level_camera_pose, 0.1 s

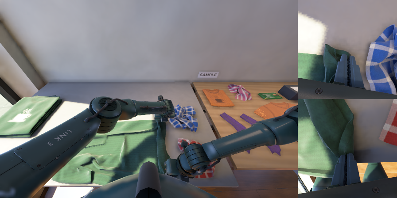R 94 572 147, -27 96 -1, 96 27 0, 2. L 86 572 470, 0 89 45, 100 -1 1, 3. Base. Head 0 41. Camera 1404, 0 66 75, 100 0 0
R523643287473596499596527500002 L522643368500589545600499501003 B500500500 E500500

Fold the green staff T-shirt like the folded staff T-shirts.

R523643287473596499596527500017 L522643368500589545600499501018
